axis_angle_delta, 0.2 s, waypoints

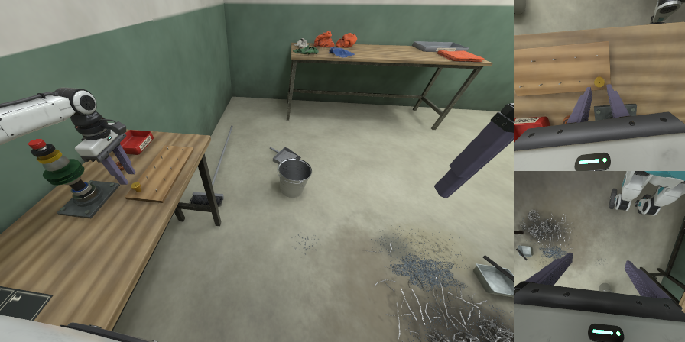R 400 -299 325, 0 0 -100, 0 100 0, 128. L 500 540 89, 0 0 -100, -99 -15 0, 37. Base. Camera 150 17 549, 70 15 -70, 21 -98 0

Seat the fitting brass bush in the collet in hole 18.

right position: -0.1 -0.1 0.0
left position: 0.0 -0.6 -0.9; rotation: 0.16 0.03 -0.99 0.1
base: 0.0 0.0 0.0
